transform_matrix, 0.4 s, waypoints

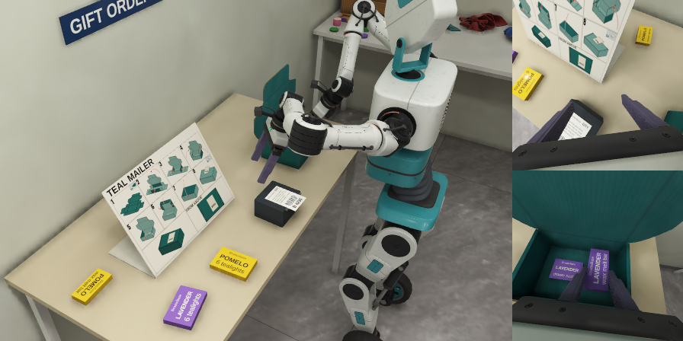R 441 -94 72, 56 -2 -83, -2 -100 0, 51. L 439 298 137, 31 24 -92, 60 -80 -1, 114. Base. Camera -133 1454 1135, 35 -70 -62, -89 -45 0
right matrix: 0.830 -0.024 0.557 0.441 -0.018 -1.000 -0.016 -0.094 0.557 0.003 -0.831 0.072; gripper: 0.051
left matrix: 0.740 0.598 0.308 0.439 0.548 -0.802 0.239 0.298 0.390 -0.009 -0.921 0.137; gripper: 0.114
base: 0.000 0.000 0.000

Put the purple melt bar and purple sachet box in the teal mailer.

right matrix: 0.829 -0.024 0.559 0.443 -0.019 -1.000 -0.014 -0.094 0.559 0.001 -0.829 0.033; gripper: 0.049
left matrix: 0.584 0.775 0.244 0.434 0.705 -0.632 0.320 0.403 0.402 -0.015 -0.915 0.137
